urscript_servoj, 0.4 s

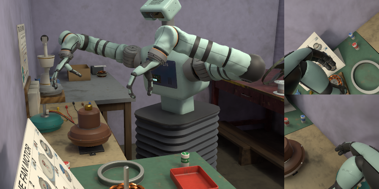R joints 86 89 -61 117 -104 80 -135, 471 -230 250, -23 42 -88, 95 -11 -30, 81, tips 12 -23 96, 18 101 97, 3 102 98. L joints 71 84 -34 115 112 -94 63, 498 271 289, 0 0 -100, -97 26 0, 46, tips 13 -10 105, 20 -68 105, 5 -69 105. Torso joints 224. Base. Camera 1165 979 527, -67 -70 -24, -72 69 0
servoj([1.5002, 1.5559, -1.0661, 2.0377, -1.8172, 1.3914, -2.3493]) # right
rq_move(0) # right
set_thumb([0.012, -0.023, 0.096]) # right
set_index([0.018, 0.101, 0.097]) # right
set_middle([0.003, 0.102, 0.098]) # right
servoj([1.2374, 1.4704, -0.5984, 2.0051, 1.9579, -1.6400, 1.1023]) # left
rq_move(108) # left
set_thumb([0.013, -0.010, 0.105]) # left
set_index([0.020, -0.068, 0.105]) # left
set_middle([0.005, -0.069, 0.105]) # left
set_torso([0.224])
set_base([0.000, 0.000, 0.0000])

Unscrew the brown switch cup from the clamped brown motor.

servoj([1.9217, 1.1078, -1.3745, 1.9863, -2.0905, 1.6666, -2.0138]) # right
set_thumb([0.013, -0.023, 0.096]) # right
set_index([0.017, 0.101, 0.097]) # right
set_middle([0.003, 0.101, 0.098]) # right
servoj([1.2341, 1.4738, -0.5963, 2.0094, 1.9586, -1.6367, 1.1025]) # left
rq_move(107) # left
set_thumb([0.013, -0.009, 0.105]) # left
